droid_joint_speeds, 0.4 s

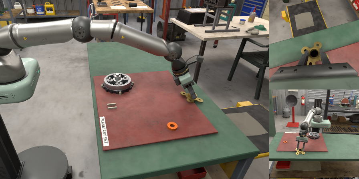R joints 18 73 0 34 1 42 -7, 846 -254 32, 50 -14 -86, -21 -98 4, 39. Torso joints 537. Camera 401 -926 525, 21 82 -54, 97 -23 4

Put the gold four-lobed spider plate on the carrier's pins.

[0.03, -0.38, 0.06, 0.58, 0.02, -0.23, -0.09, 0.73, 0.000]
